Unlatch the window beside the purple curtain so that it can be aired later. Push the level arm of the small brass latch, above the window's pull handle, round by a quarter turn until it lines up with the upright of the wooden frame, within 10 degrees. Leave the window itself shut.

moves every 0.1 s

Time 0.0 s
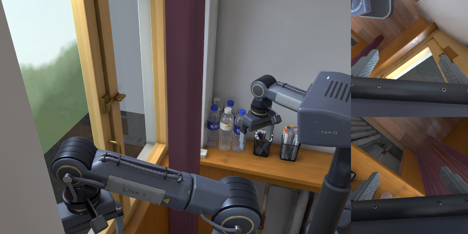C532 R575685497500600500411500454110e631630443 L457656366500600500411500454110e530625365

R501499499500500500460 L501500499
R494494494502499503460
R484485487505497506460
R475476480508495510500
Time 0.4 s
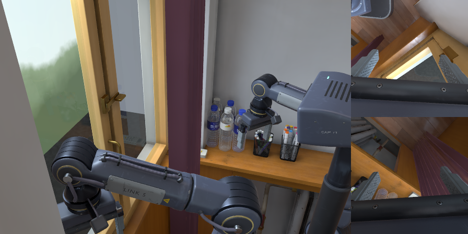C532 R570681494494600505413497451102e633629441 L457656366500600500411500454110e530625365

R469471476510494512500
R465468474511493513460
R464468475511493514460
R463468476511493514460
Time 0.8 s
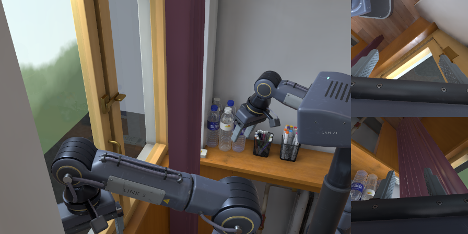C532 R555667483474595519420489441044e637629436 L457656366500600500411500454110e530625365

R462468476511494514460
R460469477512494514463
R460470479511493514500
R459469479511493514500
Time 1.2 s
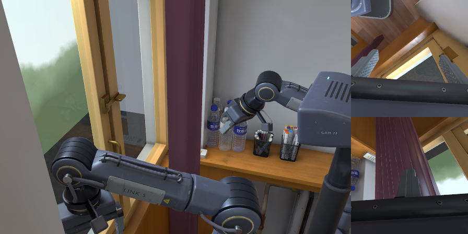C532 R538654474453583531429485432000e637629435 L457656366500600500411500454110e530625365

R458469479511493514500
R458470480511493514500
R457470481512493514500
R457471483512493513500
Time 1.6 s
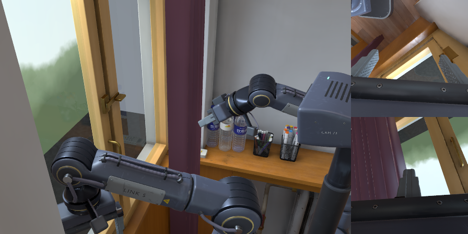C532 R519641465434565538439484422000e632628436 L457656366500600500411500454110e531625365

R456472483511494513500
R455472484511493514500
R455472485511493514500
R454473486512493515500 L501499500
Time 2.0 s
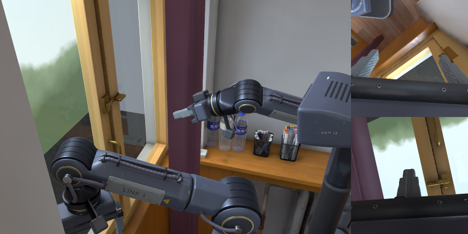C532 R499629459420544539451487414000e622627438 L457656366500600500411500454110e531625365

R454474487512493514500
R455475489511493514500
R453476490511493514500
R454478492511494514500
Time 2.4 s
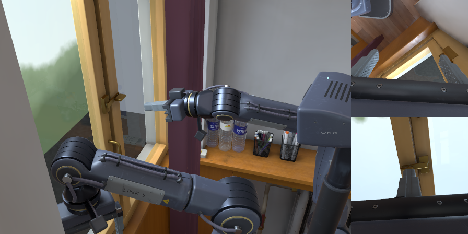C532 R478619454409521536462493408000e608628439 L457656366500600500411500454110e530625365

R454479494511494514500
R460483496510494512500
R469488499508495510500
R483493501505497506500
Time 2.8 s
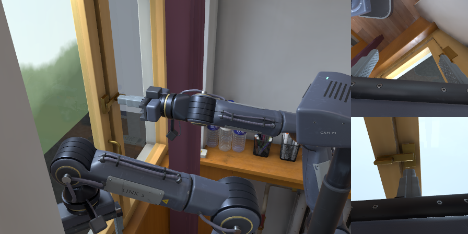C532 R461613453405502530470500405000e594630438 L457656366500600500411500454110e530625365

R495497501502499503500
hold
hold
hold
hold
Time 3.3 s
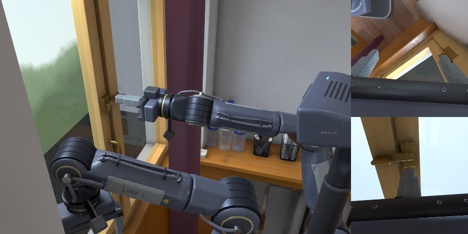C532 R461613453405500530470500405000e593631438 L457656366500600500411500454110e530625365

R503499500
R504498500
hold
hold
R501499500
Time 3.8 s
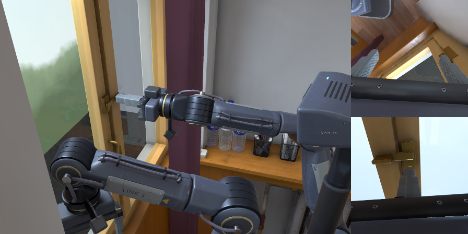C532 R461612453405500530470500405000e593631438 L457656366500600500411500454110e530625365

R493500503500499500500
R485501505
R483501506
R488500504
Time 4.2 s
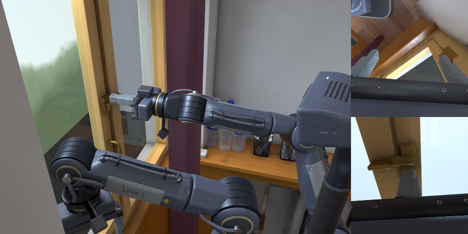C532 R455613455404500529471500404000e587633440 L457656366500600500411500454110e530625365

R493500502
R496502501
R499505501501500499500
R499510501503500497500
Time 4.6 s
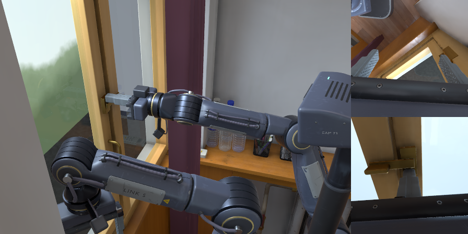C532 R453613455404500529471501404000e585634440 L457656366500600500411500454110e530625365

R498517501508500494500
R498521501513500492500
R498525502516500491500
R499525503518501491500
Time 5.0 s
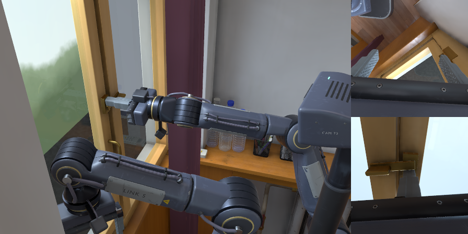C532 R453616455404500529472519406000e585634440 L457656365500600500411500453110e530625365

R499524505518501491500
R500523507517501490500
R500523509517502490500
R501523511517502491500
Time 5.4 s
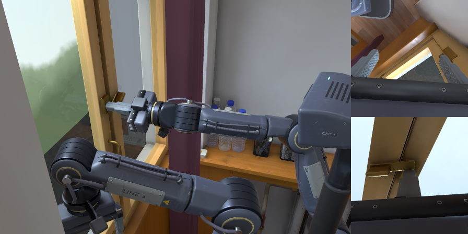C532 R453620455404500529474546415000e586633439 L457656365500600500411500454110e530625365

R502522513517502491500
R502522514517502491500 L501499502
R503521516518503491500
R503520518518503491500 L501499502
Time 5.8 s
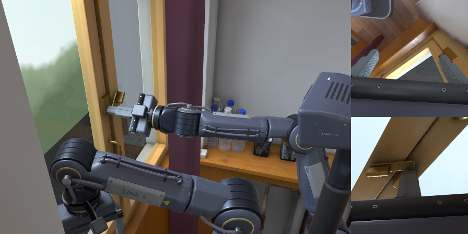C532 R453623456404499529479569431000e588633439 L457656365500600500411500454110e531625365

R504519520517504491500
R505518522517504491500
R505517524517504492500
R506515525517504492500
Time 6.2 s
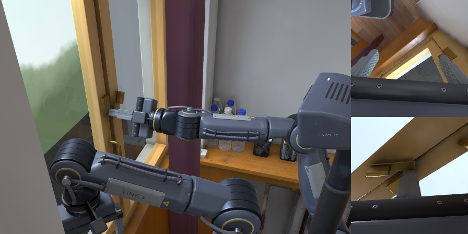C532 R454626457404499528485586452000e589632439 L457656365500600500411500454110e531625365

R506513527518504492500
R506512528518505492500
R507509529518505493500
R507507530518505493500
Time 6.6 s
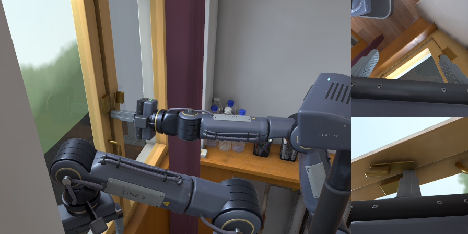C532 R455629460404500528493597477000e590632440 L457656365500600500411500454110e531625365

R507505531518506494500
R507503530517506495500e500501505
R506501528511505497500
hold
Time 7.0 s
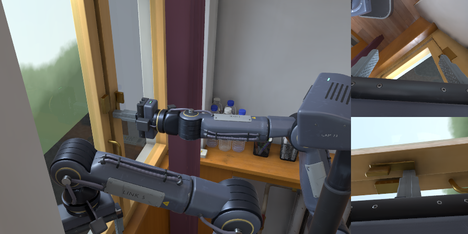C532 R456630462404500527500600500000e590632441 L457656365500600500411500454110e531625365

R505499524
R505499524500506500500
hold
hold
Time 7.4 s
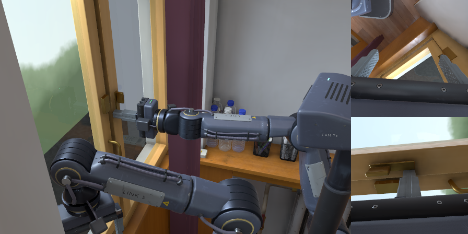C532 R456630462404500527500600500000e590632441 L457656365500600500411500454110e531625365

R505499517500505500540
R504499511500504500540
R503499503500502500540
R505499497500501501540
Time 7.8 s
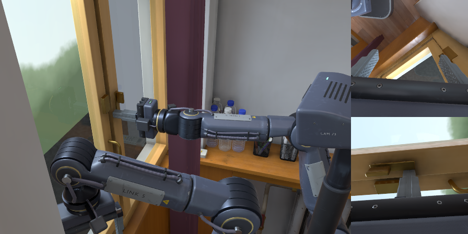C532 R456630462404500528500600500000e591632441 L457656366500600500411500454110e531625365

R513499491500501501540
R523498486500501500540 L501500499
R533499479500501500540
R541499476500500500540
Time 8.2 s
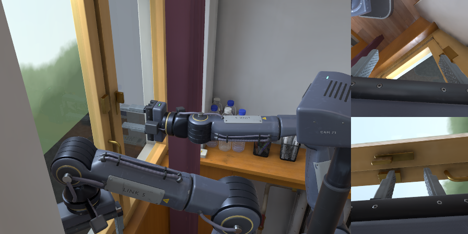C532 R464630457404500529500600500058e599629439 L457656366500600500411500453110e531625365

R546499475500500500540
R546500476500500500538
R539500480
R529500486
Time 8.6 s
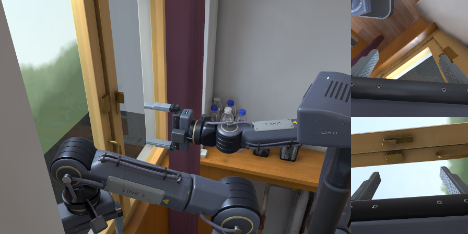C532 R482630447404499528499600500110e617626436 L457656366500600500411500453110e530625365

R515501492 L501499500
hold
R501500500
hold
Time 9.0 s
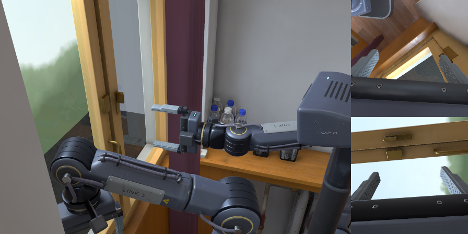C532 R486630445404500528500600500110e620626435 L457656366500600500411500454110e530625365

hold
hold
hold
hold
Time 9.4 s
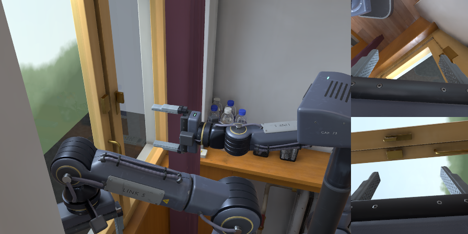C532 R486630445404500528500600500110e620626435 L457656366500600500411500454110e530625365

hold
hold
hold
hold
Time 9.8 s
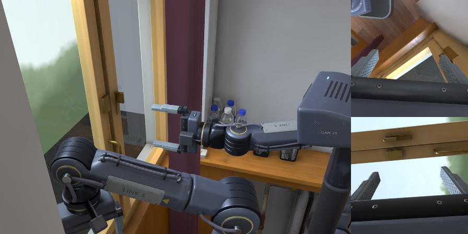C532 R486630445404500528500600500110e620626435 L457656366500600500411500454110e530625365

done
